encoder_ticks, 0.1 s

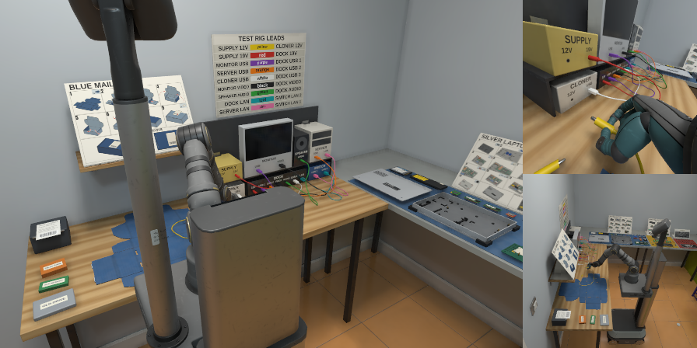R joints 10 45 -18 110 22 -20 52, 528 -254 59, 57 8 -82, 14 -99 0, 1, tips 17 29 90, 16 47 91, 5 38 53. Torso joints 580. Base. Camera -630 251 753, 79 -46 -40, -51 -86 -1
2166,2557,1844,3296,2294,1825,2645,1,17,29,90,16,47,91,5,38,53,580,0,0,2048

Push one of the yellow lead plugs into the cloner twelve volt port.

2111,2678,1767,3141,2424,1906,2632,0,18,48,79,20,29,77,5,38,53,580,0,0,2048
